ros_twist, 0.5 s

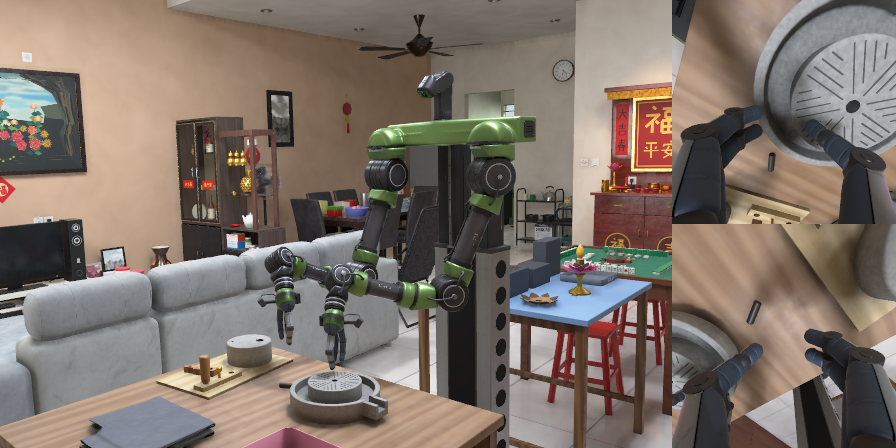R 581 -173 941, 0 0 -100, -42 -91 0, 45, tips 0 -32 146, 12 30 147, -12 30 147. L 546 13 904, 0 0 -100, 83 56 0, 45, tips 0 32 145, 12 -31 147, -12 -31 147. Base. Camera 1632 1307 1502, -64 -76 -12, -76 65 -3

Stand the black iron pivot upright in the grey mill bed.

right_twist: {linear: {x: 0.001, y: 0.001, z: 0.000}, angular: {x: -0.01, y: 0.00, z: 0.00}}
right_gripper: {position: 0.045}
right_thumb: {thumb_x: 0.000, thumb_y: 0.000, thumb_z: 0.000}
right_index: {index_x: 0.000, index_y: 0.000, index_z: 0.000}
right_middle: {middle_x: 0.000, middle_y: 0.000, middle_z: 0.000}
left_twist: {linear: {x: -0.001, y: 0.003, z: -0.001}, angular: {x: -0.01, y: 0.00, z: 0.00}}
left_gripper: {position: 0.046}
left_thumb: {thumb_x: 0.000, thumb_y: 0.000, thumb_z: 0.000}
left_index: {index_x: 0.000, index_y: 0.000, index_z: 0.000}
left_middle: {middle_x: 0.000, middle_y: 0.000, middle_z: 0.000}
cmd_vel: {linear: {x: 0.061, y: -0.125}, angular: {z: -0.013}}
